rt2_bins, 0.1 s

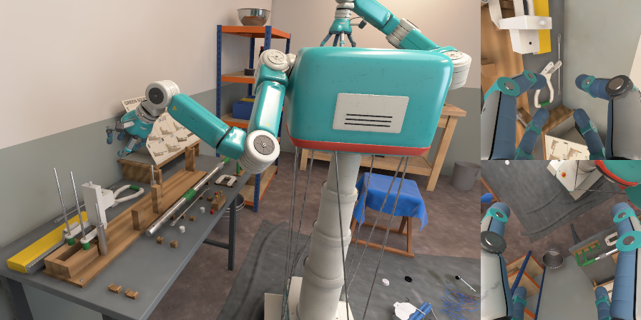R 290 23 579, 0 0 -100, 0 100 0, 126, tips 0 -73 123, 72 0 123, 0 72 123, -72 0 123. L -190 703 312, 10 68 -73, -58 64 51, 46, tips 0 30 123, 30 0 123, 0 -29 123, -30 0 123. Base. Camera -920 296 584, 93 7 -37, 9 -99 4

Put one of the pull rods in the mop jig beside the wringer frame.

0 128 128 128 128 128 128 0 128 128 128 128 128 128 128 128 128 128 128 128 139 117 114 120 129 127 161 128 128 128 128 128 128 128 128 128 128 128 128 128 128 128
